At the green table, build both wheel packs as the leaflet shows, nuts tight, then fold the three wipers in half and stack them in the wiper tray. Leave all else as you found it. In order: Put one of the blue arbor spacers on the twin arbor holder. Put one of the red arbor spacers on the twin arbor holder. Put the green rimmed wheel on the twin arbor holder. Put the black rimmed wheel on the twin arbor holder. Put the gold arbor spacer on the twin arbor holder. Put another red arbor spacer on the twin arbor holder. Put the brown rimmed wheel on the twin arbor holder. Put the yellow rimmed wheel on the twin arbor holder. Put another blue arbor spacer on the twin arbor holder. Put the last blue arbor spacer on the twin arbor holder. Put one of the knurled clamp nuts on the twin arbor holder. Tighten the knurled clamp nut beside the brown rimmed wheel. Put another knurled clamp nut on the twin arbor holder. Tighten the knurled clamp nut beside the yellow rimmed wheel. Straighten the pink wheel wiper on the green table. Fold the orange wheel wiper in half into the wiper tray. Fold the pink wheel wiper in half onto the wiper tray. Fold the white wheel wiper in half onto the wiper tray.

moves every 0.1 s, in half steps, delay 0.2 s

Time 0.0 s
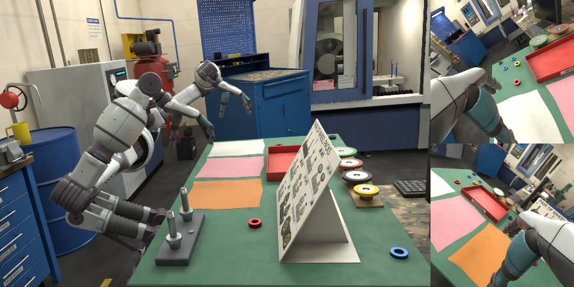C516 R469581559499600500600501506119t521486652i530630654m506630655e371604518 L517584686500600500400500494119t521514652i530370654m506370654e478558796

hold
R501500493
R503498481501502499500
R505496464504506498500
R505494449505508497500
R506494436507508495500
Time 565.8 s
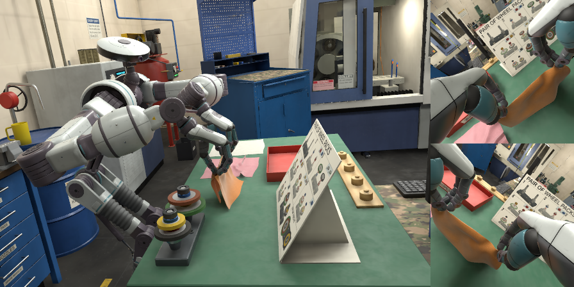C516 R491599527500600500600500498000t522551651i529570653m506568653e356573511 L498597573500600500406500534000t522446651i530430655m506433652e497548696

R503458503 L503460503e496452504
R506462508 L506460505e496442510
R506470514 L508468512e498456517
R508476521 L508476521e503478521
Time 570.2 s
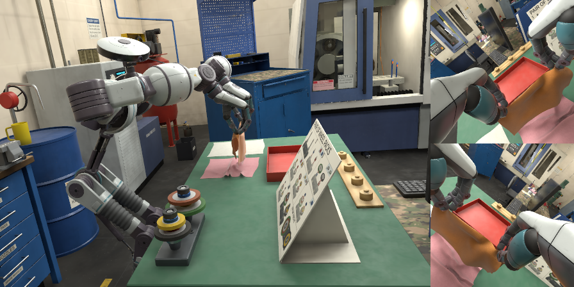C516 R514583590499600500600501499000t522551651i529570653m506568653e402528512 L522581636500600500406500534000t522446651i530430655m506433652e499537761

hold
hold
R504504498 L504504498
R508506497 L508508500
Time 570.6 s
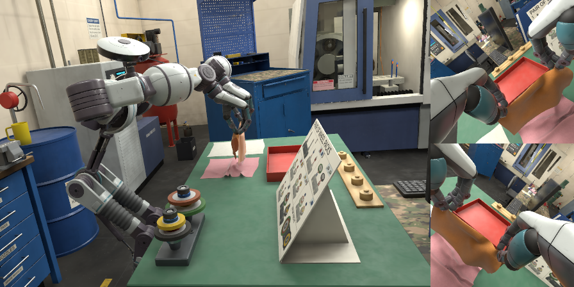C516 R514583590499600500600501499000t522551651i529570653m506568653e402528512 L522581636500600500406500534000t522446651i530430655m506433652e499537761

R514512496 L515512498e500502503
R520516496 L520516496
R524520494 L522518496
R527524494 L527522497
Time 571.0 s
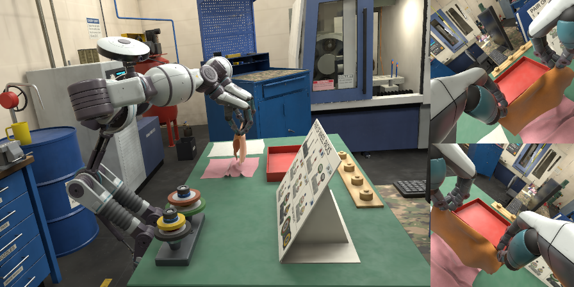C516 R516585590499600500600501499000t522551651i529570653m506568653e403528513 L524583635500600500406500534000t522446651i530430655m506433652e499538761

R528522496 L530522497
R528522496 L528524496
R528522493 L528522496
R528522493 L530522497
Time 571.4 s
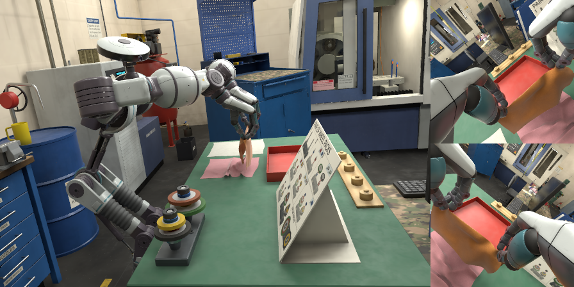C516 R522589589499600500600501499000t522551651i529570653m506568653e407527514 L529587635500600500406500534000t522446651i530430655m506433652e499540760

R529518494 L530520497e501508499
R529518494 L531518495e501506499
R532516494 L531516495e501504496
R532514494e523500507 L532514494e502510491
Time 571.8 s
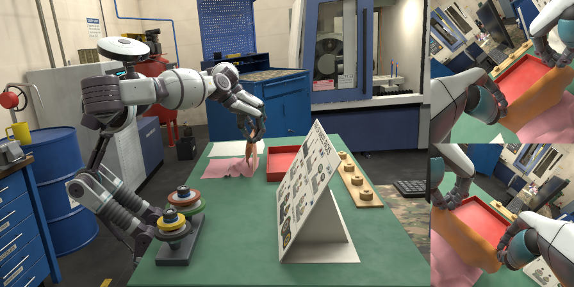C516 R528594587499600500600501499000t522551651i529570653m506568653e412526515 L535592634500600500406500534000t522446651i530430655m506433652e500543759

R532512494 L532512494e502510491
R532514494 L534512495e502510491
R535508494 L535508497e501506496
R534510492 L534510495e502508491
